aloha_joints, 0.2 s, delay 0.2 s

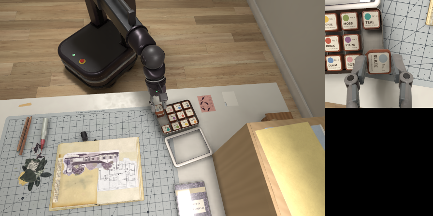R joints -71 207 207 -7 -64 -165, 393 917 856, 25 38 -89, 84 -54 1, 31. Torso joints 530. Camera 686 1113 1518, -40 -24 -88, -62 78 6
[-1.235, 0.207, 0.207, -0.125, -1.116, -2.879, 0.44, 0.530]

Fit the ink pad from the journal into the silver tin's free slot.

[-1.247, 0.205, 0.205, -0.113, -1.117, -2.893, 0.00, 0.530]
